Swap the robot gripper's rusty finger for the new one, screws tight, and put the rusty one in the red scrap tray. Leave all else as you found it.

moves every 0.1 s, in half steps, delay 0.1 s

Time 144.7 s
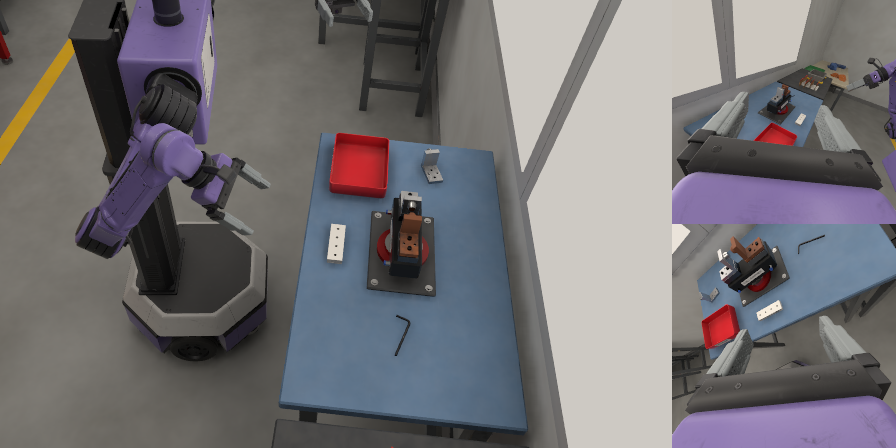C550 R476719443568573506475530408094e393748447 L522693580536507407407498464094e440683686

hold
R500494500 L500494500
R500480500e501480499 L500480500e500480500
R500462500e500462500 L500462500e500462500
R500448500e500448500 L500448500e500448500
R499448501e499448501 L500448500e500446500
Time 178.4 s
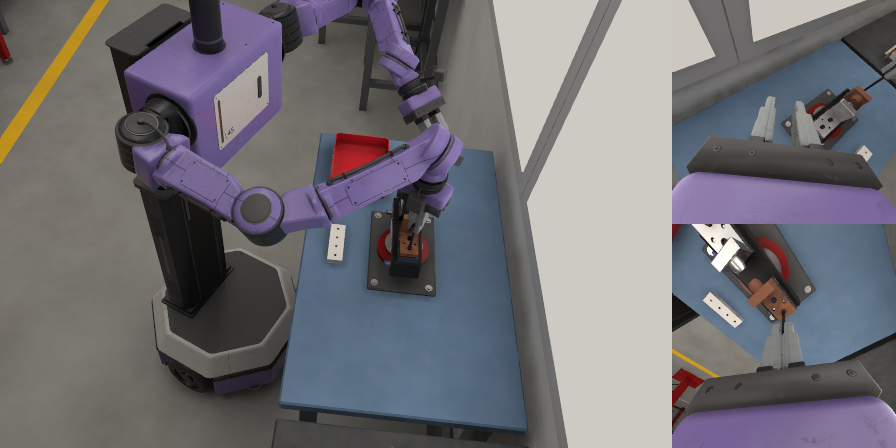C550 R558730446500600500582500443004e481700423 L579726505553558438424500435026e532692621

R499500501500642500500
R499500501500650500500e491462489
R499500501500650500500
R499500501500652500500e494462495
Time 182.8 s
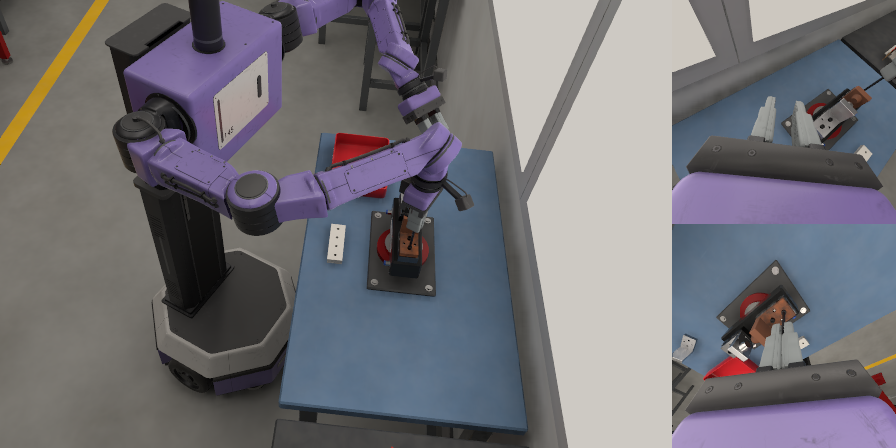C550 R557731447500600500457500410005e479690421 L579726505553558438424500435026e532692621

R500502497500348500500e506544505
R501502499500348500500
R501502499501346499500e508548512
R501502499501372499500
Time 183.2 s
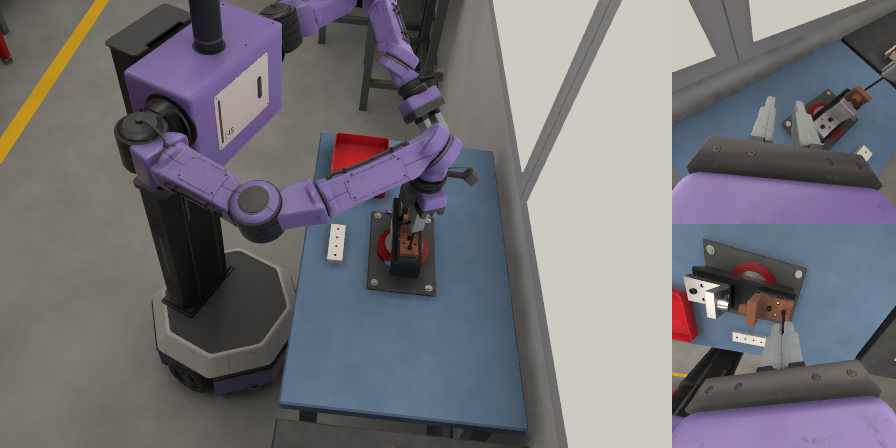C550 R557731446500600500544500410004e480697422 L579726505553558438424500435026e532693621

R501502499501420499500
hold
hold
hold
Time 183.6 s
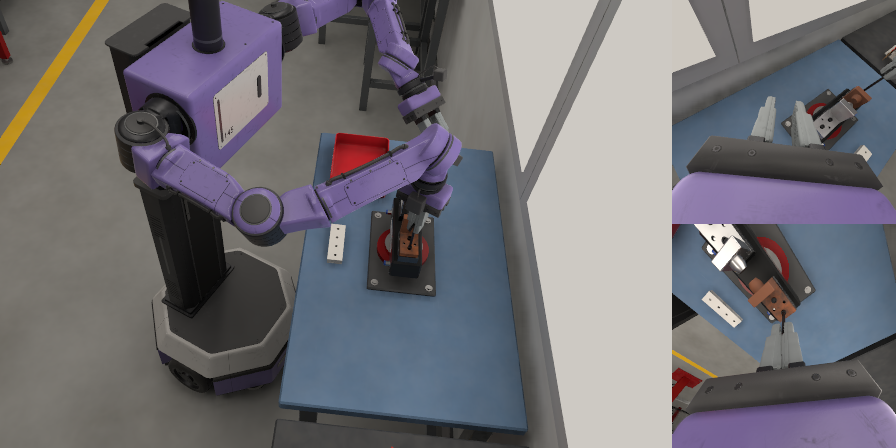C550 R557731446500600500585500448004e481701423 L579726505553558438424500435026e532692621

hold
R500494500500508500500
R500488500500520500500
R500486500500560500500
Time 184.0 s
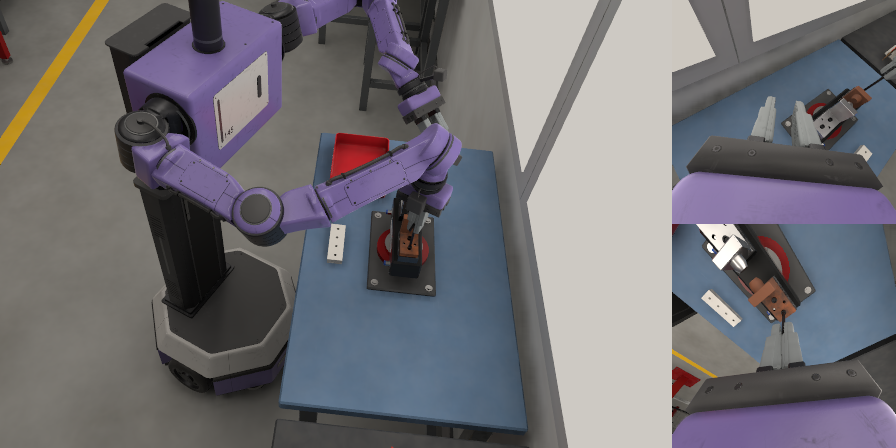C550 R557731446500600500585500447004e481701423 L579726505553558438424500435026e532692621

R499490501500604500500e495470490
R499496501500636500500e492466490
R499500501500648500500
R500500500500650500500e490460491
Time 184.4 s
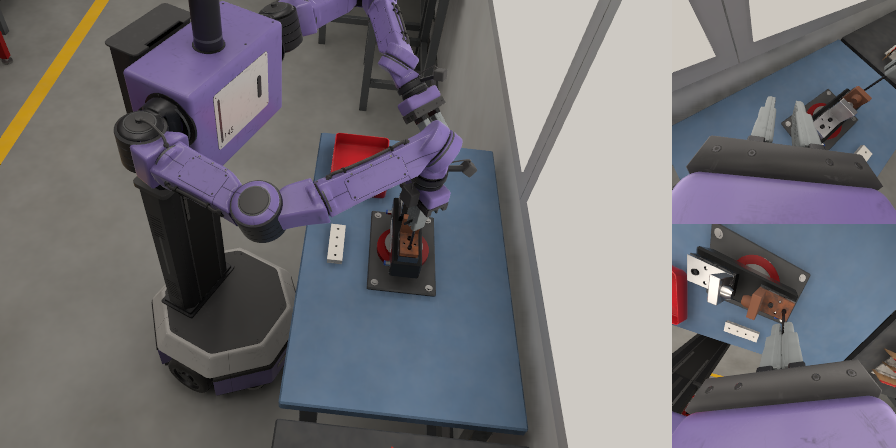C550 R557729446500600500541500409004e480696422 L579726505553558438424500435026e532692621

R499500501500650500500
R500498503500650500500e496466499
R500498503500652500500
R501500501500652500500
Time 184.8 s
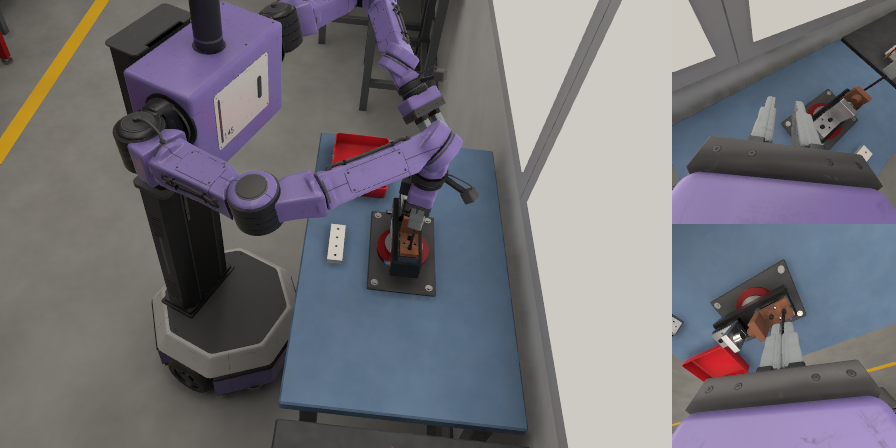C550 R557729447500600500455500410004e479689421 L579726505553558438424500435026e532692621

R500500500500652500500e494460503
R500500500500652500500
R501500501500652500500e496466507
R503500500500652500500
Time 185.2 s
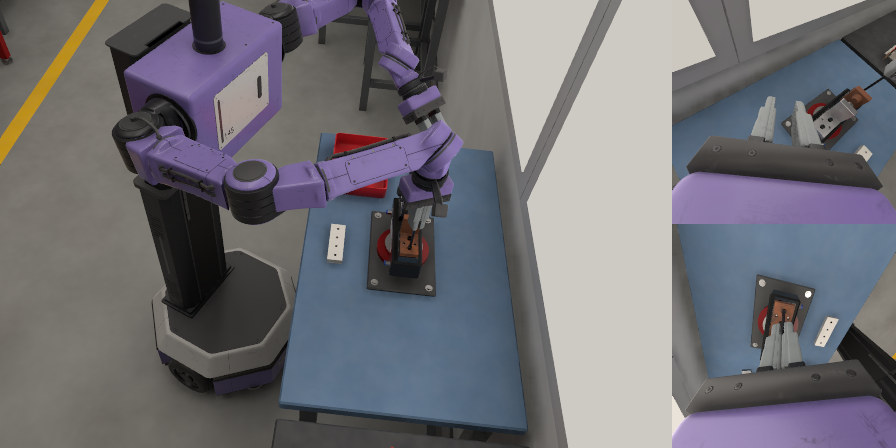C550 R558729447500600500402500479004e478683422 L579726505553558438424500435026e532692621

R503500500500650500500e498466511
R501498499500650500500
R501498499500650500500e496466513
R501498499500652500500
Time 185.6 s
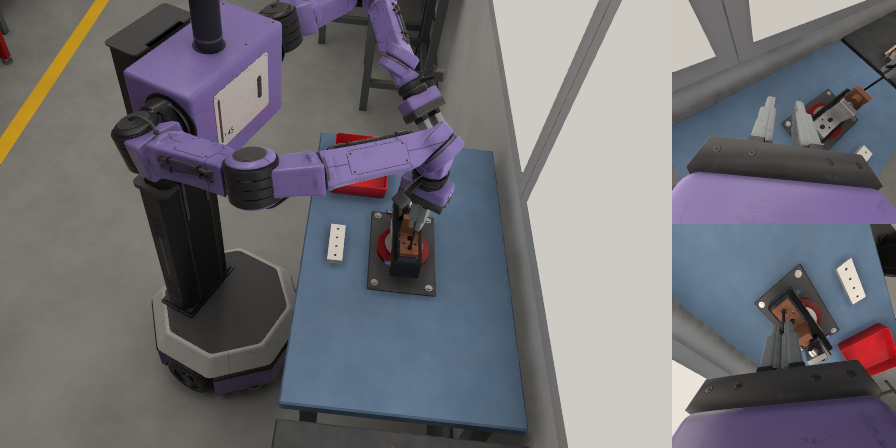C550 R558729447500600500422500562004e478677423 L579726505553558438424500435026e532692621

R501500499500652500500
R500500500500652500500e495466517
R499500499501652499500
R499500499501652499500
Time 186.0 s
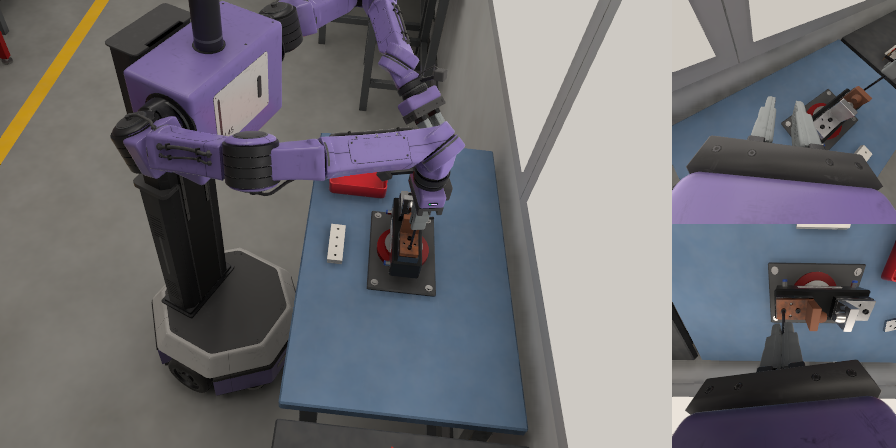C550 R558729447500600500500500600004e477670427 L579726505553558438424500435026e532692621

R498500496500650500500e496466523
R500498497500650500500
R500500497500642500500
R499504499500602500500e498482517
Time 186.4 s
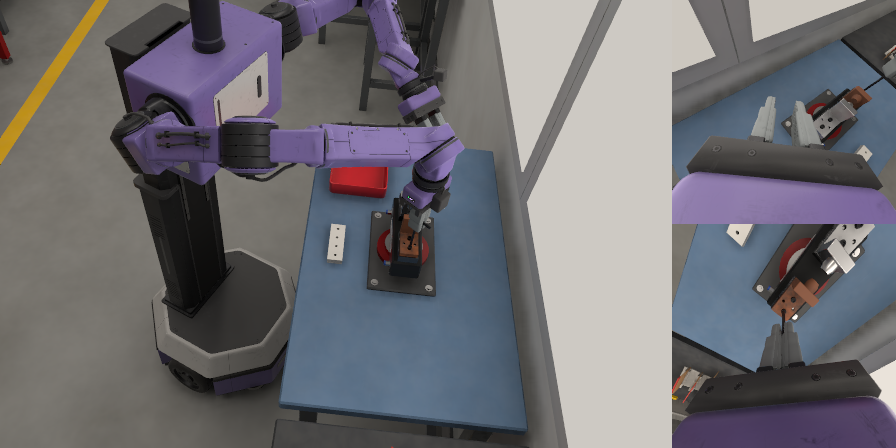C550 R558730446500600500577500564004e476664430 L579726505553558438424500435026e532692621

R499510499500546500500
R500510500500468500500
R500508500500406500500
R501502501500366500500e503532473
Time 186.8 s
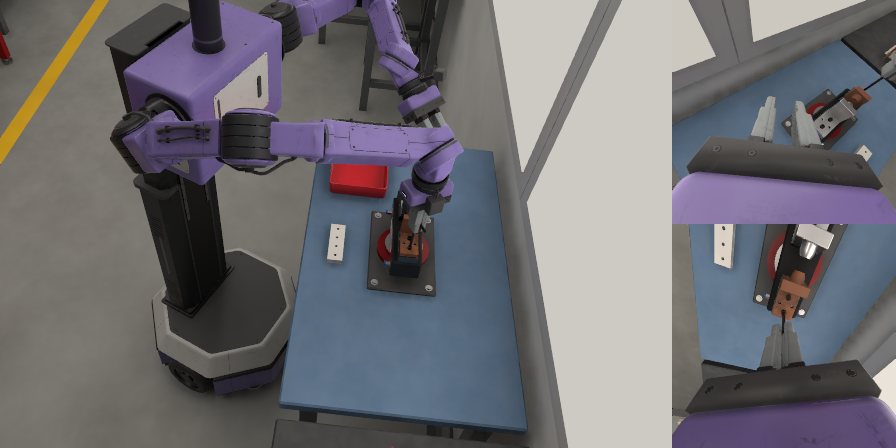C550 R558731446500600500588500547004e476663432 L578726505553558438424500435026e532692621

R501502501500352500500
R501502501501348501500
R501502501501346501500e503540476
R500502500501346499500
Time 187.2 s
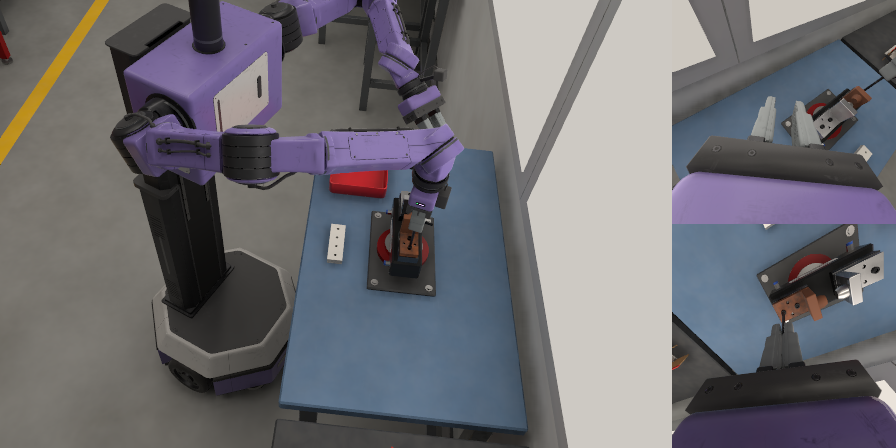C550 R558731447500600500523500597004e477667428 L579726505553558438424500435026e532692621

R499502501501346499500e502540474
R499502501501346499500
R499502501500344500500e505542483
R499502501500344500500
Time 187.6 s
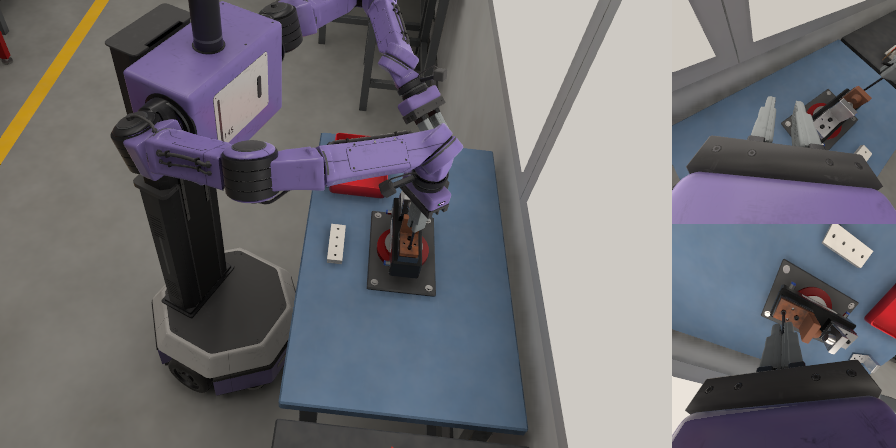C550 R558731447500600500438500579004e477674424 L579726505553558438424500435026e532692621

R499502501500346500500e505544486
R499502499500346500500
R499502499500346500500e507544490
R499502499500346500500
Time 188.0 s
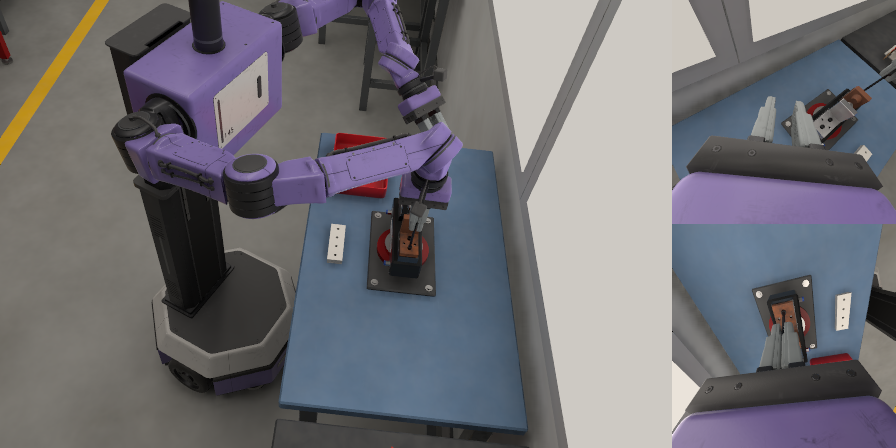C550 R558731447500600499400500500004e478680422 L579726505553558438424500435026e532692621

R499502499500346500500e502546491
R500502497501346499500
R500502497501344499500
R500502497500344500500e504542498
